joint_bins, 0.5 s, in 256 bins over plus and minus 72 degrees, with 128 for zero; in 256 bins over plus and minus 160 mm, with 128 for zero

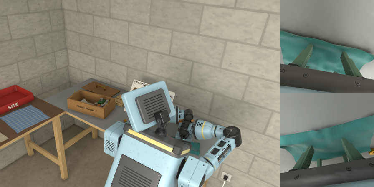R joints 143 22 -109 117 83 -68 81, 472 -38 33, 31 8 -95, -27 96 -1, 72. L joints 119 5 -81 72 90 -98 -96, 541 -19 30, -9 -2 -100, 29 -96 -1, 72. Torso joints 333. Base. Camera -804 -409 1137, 75 45 -48, 54 -84 6

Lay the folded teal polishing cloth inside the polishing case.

125 127 126 128 123 129 131 167 125 129 127 129 126 130 128 167 128 128 128 128
